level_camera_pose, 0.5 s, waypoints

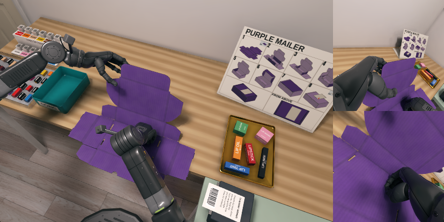R -88 739 358, -3 100 -6, 34 6 94, 0, tips 16 48 119, 20 56 123, 4 56 123, -12 58 121, -28 60 109. L -153 548 523, 68 58 -45, -53 -3 -85, 60, tips 15 -10 124, 21 -86 124, 4 -84 126, -12 -85 122, -26 -84 111. Base. Camera 754, 1 83 56, 100 -2 0
R478685339497600494534506594000t500500500i500500500m500500500r500500500l500500500 L462637381568558455447497415060t500500500i500500500m500500500r500500500l500500500 B500500500

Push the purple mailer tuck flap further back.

R478688338505599512534488593000t502512495i500490498m500497499r500496500l500496500 L457633369567557453440505420042t501484499i500509500m500504499r500505500l499503499
